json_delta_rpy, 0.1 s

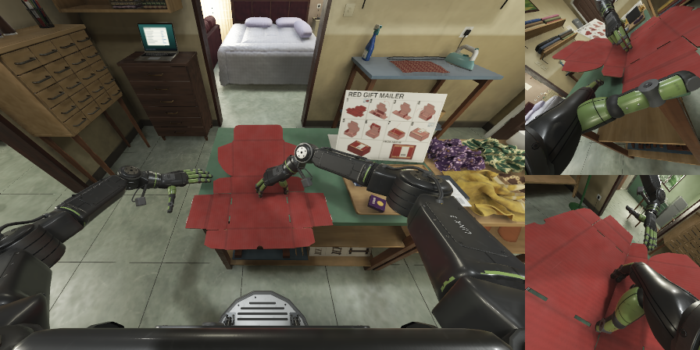R 512 -40 818, 0 1 -100, -7 100 1, 88, tips 14 -7 124, 24 96 125, 6 96 126, -9 40 64, -21 39 59. L 532 302 792, 12 -25 -96, -39 88 -28, 96, tips 122 -1 31, 26 -143 97, 4 -154 102, -18 -145 97, -39 -125 83. Base. Head 0 49. Camera 102 2 1399, 66 0 -75, 0 -100 0

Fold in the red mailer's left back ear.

{"right": {"position": {"x": -12.5, "y": 0.6, "z": 5.4}, "rotation": {"roll": -0.1, "pitch": 0.3, "yaw": -2.8}, "grip": 0.89}}
